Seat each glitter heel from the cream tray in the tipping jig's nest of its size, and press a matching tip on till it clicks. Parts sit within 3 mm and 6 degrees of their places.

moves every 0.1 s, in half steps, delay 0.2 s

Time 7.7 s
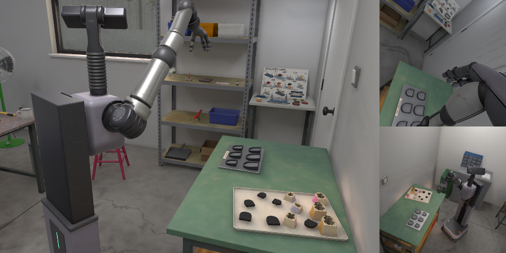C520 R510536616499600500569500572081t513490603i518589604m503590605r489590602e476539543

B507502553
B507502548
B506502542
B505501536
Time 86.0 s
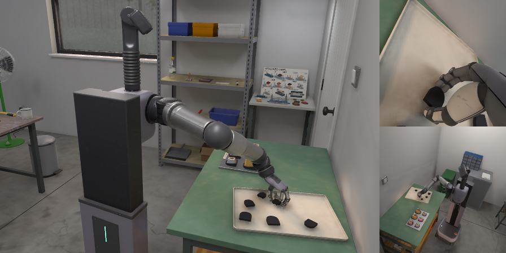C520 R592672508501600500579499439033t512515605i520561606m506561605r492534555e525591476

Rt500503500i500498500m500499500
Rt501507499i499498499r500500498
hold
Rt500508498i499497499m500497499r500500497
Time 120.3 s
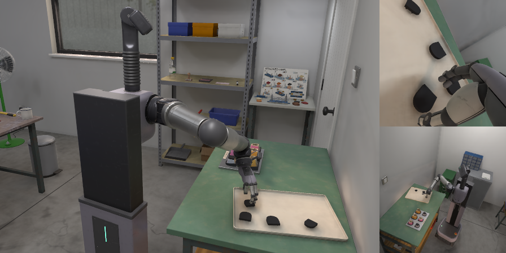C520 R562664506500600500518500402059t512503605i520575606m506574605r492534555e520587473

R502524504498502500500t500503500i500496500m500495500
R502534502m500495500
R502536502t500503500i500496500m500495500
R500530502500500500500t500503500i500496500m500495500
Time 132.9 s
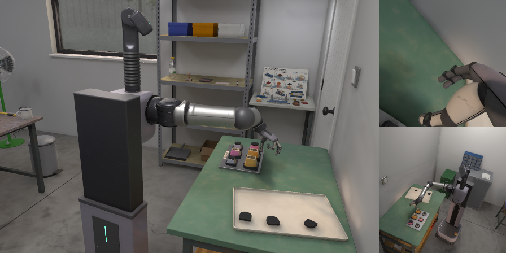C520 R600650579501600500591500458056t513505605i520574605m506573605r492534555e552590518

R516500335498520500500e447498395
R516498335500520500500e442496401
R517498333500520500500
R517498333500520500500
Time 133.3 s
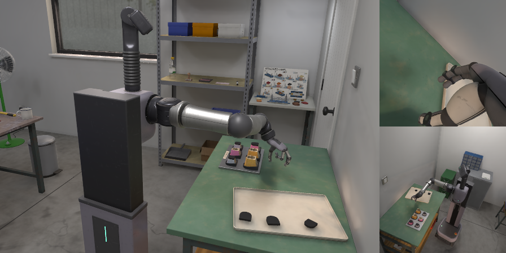C520 R603650551501600500586500448056t513505605i520574605m506573605r492534555e545590499

R515498333498520500500
R516498335500520500500
R516500335500520500500
R516508335500520500500
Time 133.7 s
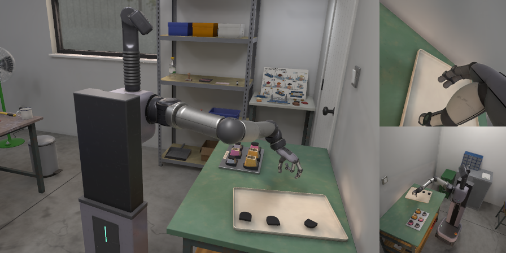C520 R606650524500600500579500439056t513505605i520574605m506573605r492534555e535590485

R516524337498520500500
R513544347498520500500
R512562367498516500500
R509566394500514500500
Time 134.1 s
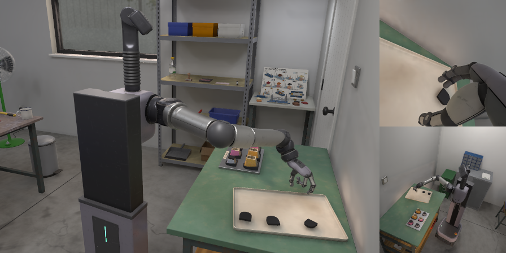C520 R609651500500600501573500431056t513505605i520574605m506573605r492534555e526590477

R506556426
R504536456
R502518480498502498500
hold
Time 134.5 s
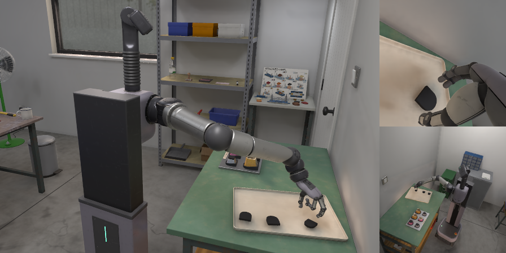C520 R611661478500600500566500425056t513505605i520574605m506573605r492534555e525592476

hold
hold
hold
hold
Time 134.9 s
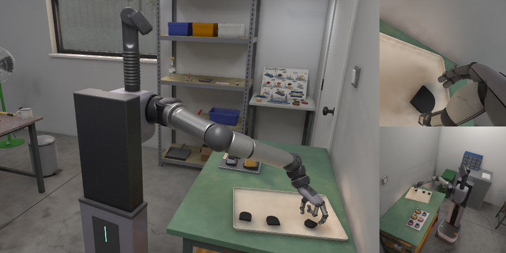C520 R611664474501600500565499424056t513505605i520574605m506573605r492534555e526593477

R500498504
R499498506
hold
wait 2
R498510504t500503500i500497500m500497500
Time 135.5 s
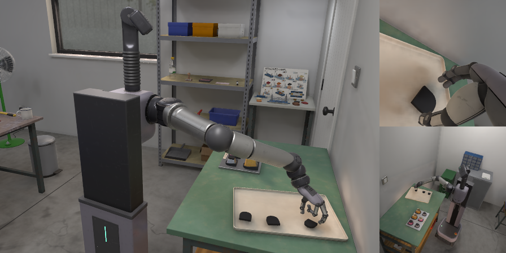C520 R612664474501600500565499424056t513505605i520574605m506573605r492534555e526593477

R500522504t500505500i500495500m500495500
R500532504
R500536504t500504500i500495500m500495500
R498530502t500504500i500495500m500495500
R498520502t500504500i500495500m500495500
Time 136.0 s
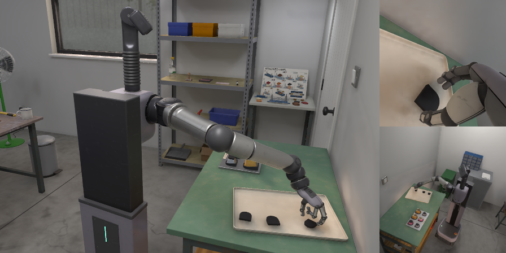C520 R612667475501600500565499424048t513509605i520570605m506569605r492534555e527594478

R498510502t500504500i500495500m500495500
Rt500504500i500495500m500495500
Rt500504500i500495500m500495500
Rt500505500i500495500m500495500
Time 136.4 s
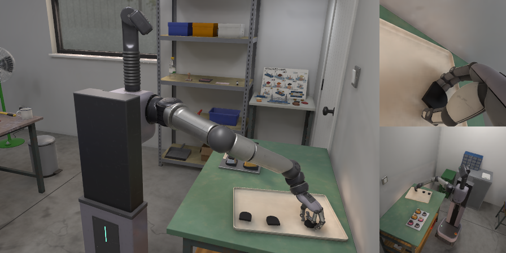C520 R612671475501600500565499424038t513513605i520564605m505564605r492534555e528595479

Rt500502500i500499500m500499500
Rt500506499i499498499m500499499r500500499
Rr500500497
Rt500507499i500496499m500497499
hold
Ri500496500m500496500r500501498
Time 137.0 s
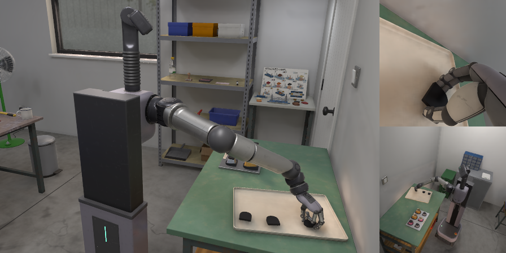C520 R612672475501600500565499424033t513515605i520560605m506560605r492534555e528595479

R498492502
R498482502
R495462512500502500500
R492438525500506500500
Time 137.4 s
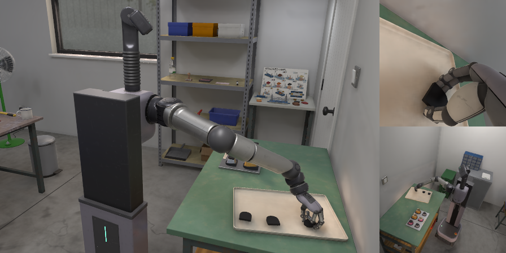C520 R612672475501600500565499424031t512516605i520559605m506559605r492535551e528595479

R484418551500512500500
R475406580500516500500
R464412609500522502500
R456428635500526502500
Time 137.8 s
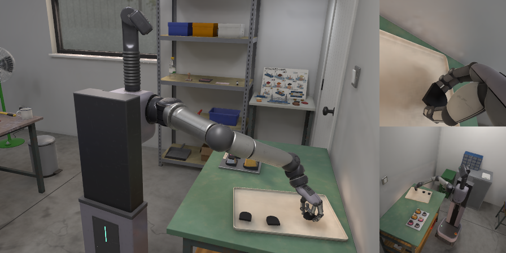C520 R611665477501600500564500423031t512516605i520559605m506559605r492535551e526593477

R451452650500530502500
R448474660500532500500
R448488664500534500500
R446496664500534500500
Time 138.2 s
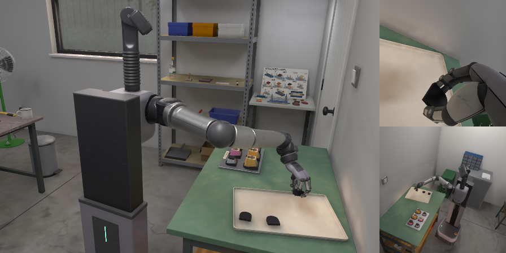C520 R605652494500600500554500416030t512516605i520559605m506559605r492535551e528590479

R446498662500534502500
R446498662500532502500t502506499r500500499
R448498662500532500500
R448498662500532500500
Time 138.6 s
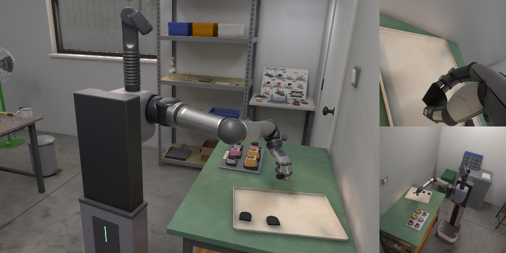C520 R596650523500600500534500406030t512516605i520559605m506559605r492535551e539591489

R448498662500534500500
R446498660500534500500
R446498660500534500500t500505499
R446500660500532502500
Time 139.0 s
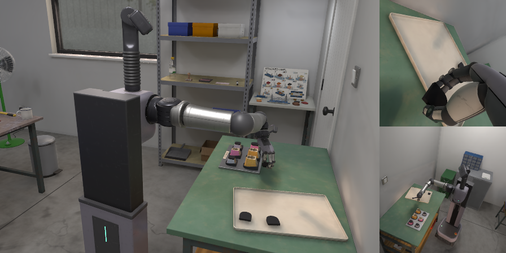C520 R588650550500600500517500401030t514516604i520559606m506559605r492535550e549590508

R444500660500532502500
R444500662500532502500
R444500660500532500500
R446498658500532500500
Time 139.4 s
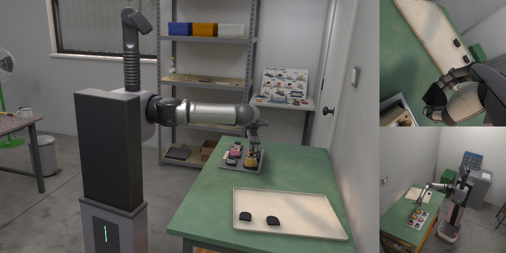C520 R580650573500600500500500400030t514516604i520559606m506559605r492535550e553589533

R451500646502530498500
R456504631502526498500
R465512603502522498500e431498626
R474518572e435490603
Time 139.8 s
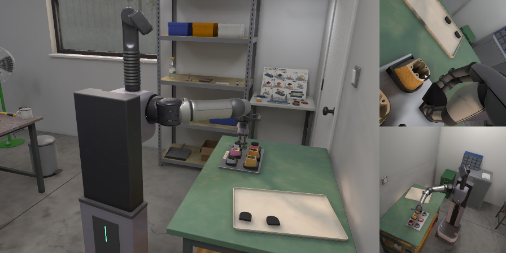C520 R572650599499600499482499402030t514516604i520559606m506559605r492535550e548590559

R486516543502510498500
R492508521t499505500
hold
hold
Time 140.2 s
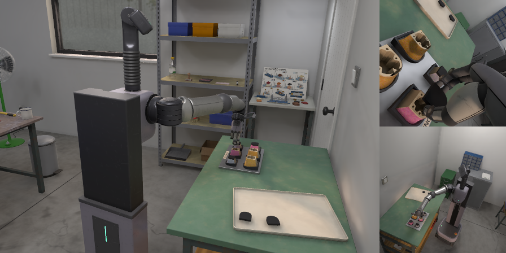C520 R566653616499600499470499405030t514516604i520559606m506559605r492535550e538590577

hold
hold
hold
hold
R498498496
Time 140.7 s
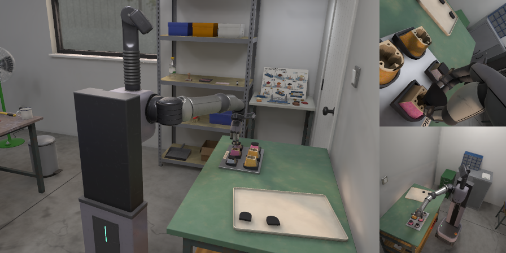C520 R566654617499600500469500405030t512516605i520559606m506559605r492535550e536591578

hold
R498498496
hold
hold
R500506498500500502500
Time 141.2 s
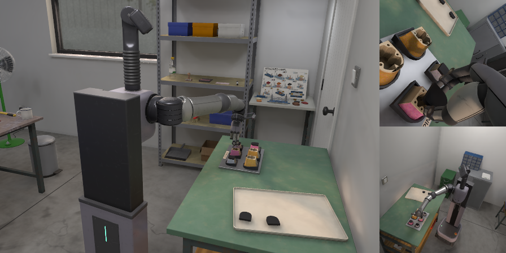C520 R566654617499600500469500405030t512516605i520559606m506559605r492535550e537591578

R502516496498500502500
R500526496
R500528496
R498522498
R498514500500500500500
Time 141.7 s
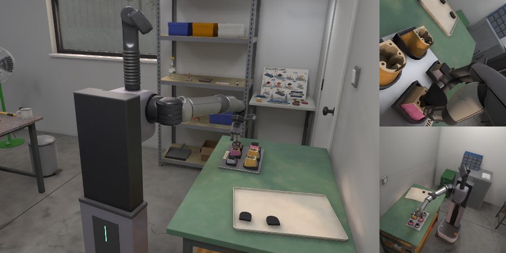C520 R566656616498600499469499405030t512516605i520559606m506559605r492535550e536593579

R498506500
R498502500
Rt502506499m499497498
hold
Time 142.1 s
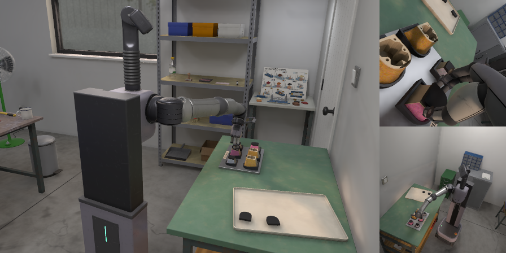C520 R566659616498600499469498405032t512515605i520559606m506560606r492535550e534596580

hold
hold
R498488500
R498478498
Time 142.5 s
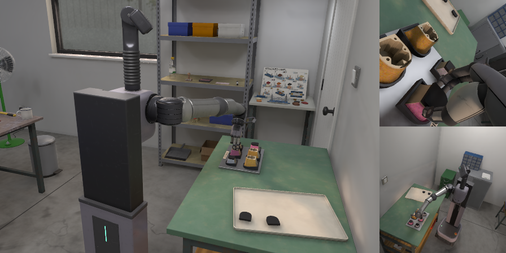C520 R566660616498600499469499405033t513514605i520560606m505559605r492535550e534596580

R498470498
R496468498
R496476500t499507499i500497499m500498500
hold
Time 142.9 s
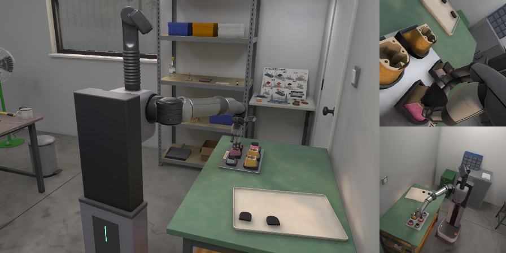C520 R566657616498600499469499405033t514514605i520560606m505559605r492535550e535594579

R498492500
hold
hold
hold
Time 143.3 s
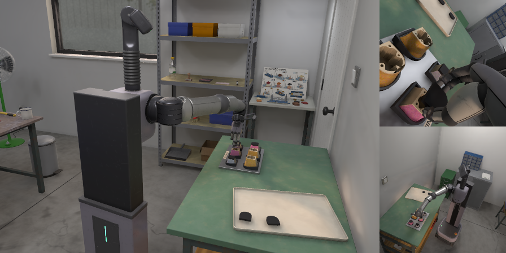C520 R566655616498600499469499405033t512514605i520560605m505560605r492535550e536592579

R498506498502500500500
R498514498
R496522498502502500500
R496524500
R496520500
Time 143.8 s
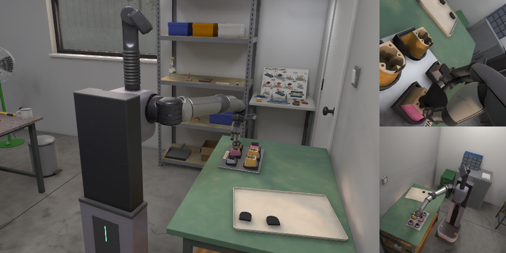C520 R566655616498600500469499405033t512514605i520560605m505560605r492535550e536592578

R498516500
hold
hold
hold
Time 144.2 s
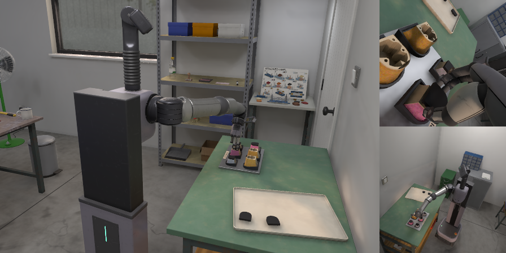C520 R566659616498600500468499405033t512514605i520560605m505560605r492535550e535595579

hold
R496488500
R496478500
R498468500
R498468498
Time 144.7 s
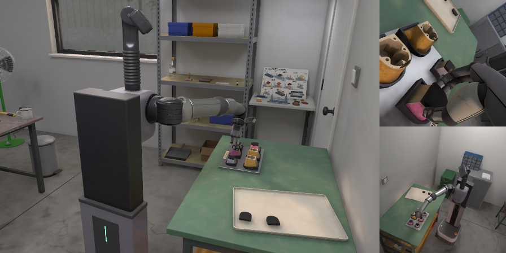C520 R566660616498600500468499405033t512515605i520560605m505560605r492535550e535595579

R498476498
hold
hold
Rt502507499i499497500m500496499
